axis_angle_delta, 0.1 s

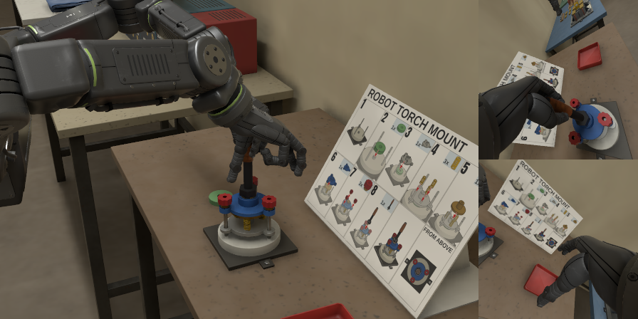R 487 -295 292, 0 0 -100, 100 0 0, 81, tips 13 -11 103, 20 89 104, 5 90 105, -8 33 56, -18 33 50. L 524 -60 214, 0 0 -100, -65 76 0, 14, tips 12 -25 105, 18 -53 106, 3 -51 105, -10 -45 102, -23 -47 92. Base. Camera 260 -1041 715, 22 86 -46, 97 -25 -2

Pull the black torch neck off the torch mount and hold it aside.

right position: 0.0 0.0 0.0; rotation: -0.77 0.64 0.08 0.1; thumb: 0.0 0.0 0.0; index: 0.0 0.0 0.0; middle: 0.0 0.0 0.0; ring: 0.0 0.0 0.1; little: 0.0 0.0 0.0
left position: 0.0 0.0 0.7; gripper: 0.0; thumb: 0.2 -1.9 -0.7; index: -0.1 1.6 -0.5; middle: 0.0 0.5 -0.2; ring: 0.0 0.0 0.0; little: 0.0 0.0 0.0
base: 0.0 0.0 0.0
